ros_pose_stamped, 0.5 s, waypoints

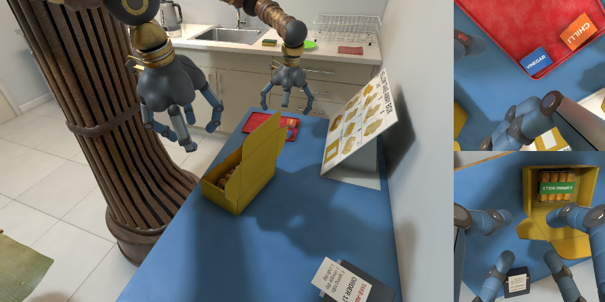R 533 -325 1099, 7 25 -97, 86 47 18, 65, tips 0 -42 179, 42 0 179, 0 42 179, -42 0 179. L 657 183 917, 0 0 -100, -10 99 0, 0, tips 0 -35 115, 80 0 179, 0 6 139, -80 0 179. Base. Camera 802 -721 1408, -33 71 -62, 92 39 -3
right_pose: {position: {x: 0.5333, y: -0.3245, z: 1.0987}, orientation: {x: -0.499, y: -0.857, z: -0.125, w: 0.031}}
right_gripper: {position: 0.0645}
right_thumb: {thumb_x: 0.0000, thumb_y: -0.0422, thumb_z: 0.1785}
right_index: {index_x: 0.0416, index_y: -0.0001, index_z: 0.1786}
right_middle: {middle_x: 0.0005, middle_y: 0.0419, middle_z: 0.1788}
right_ring: {ring_x: -0.0422, ring_y: -0.0004, ring_z: 0.1786}
left_pose: {position: {x: 0.6566, y: 0.1834, z: 0.9169}, orientation: {x: -0.052, y: 0.999, z: -0.002, w: 0.001}}
left_gripper: {position: 0.0000}
left_thumb: {thumb_x: 0.0000, thumb_y: -0.0349, thumb_z: 0.1153}
left_index: {index_x: 0.0797, index_y: -0.0003, index_z: 0.1791}
left_middle: {middle_x: 0.0000, middle_y: 0.0065, middle_z: 0.1392}
left_ring: {ring_x: -0.0797, ring_y: -0.0002, ring_z: 0.1793}
base: {forward: 0.0000, left: 0.0000, turn_left: 0.000}

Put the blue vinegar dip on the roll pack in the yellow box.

right_pose: {position: {x: 0.5332, y: -0.3246, z: 1.0985}, orientation: {x: -0.499, y: -0.858, z: -0.121, w: 0.031}}
right_gripper: {position: 0.0650}
right_thumb: {thumb_x: 0.0000, thumb_y: -0.0423, thumb_z: 0.1785}
right_index: {index_x: 0.0415, index_y: 0.0003, index_z: 0.1786}
right_middle: {middle_x: 0.0006, middle_y: 0.0420, middle_z: 0.1787}
right_ring: {ring_x: -0.0413, ring_y: -0.0004, ring_z: 0.1787}
left_pose: {position: {x: 0.6614, y: 0.2028, z: 0.9029}, orientation: {x: 0.028, y: 1.000, z: -0.002, w: -0.001}}
left_thumb: {thumb_x: 0.0000, thumb_y: -0.0343, thumb_z: 0.1214}
left_index: {index_x: 0.0803, index_y: 0.0006, index_z: 0.1790}
left_middle: {middle_x: 0.0000, middle_y: 0.0131, middle_z: 0.1303}
left_ring: {ring_x: -0.0794, ring_y: -0.0011, ring_z: 0.1792}
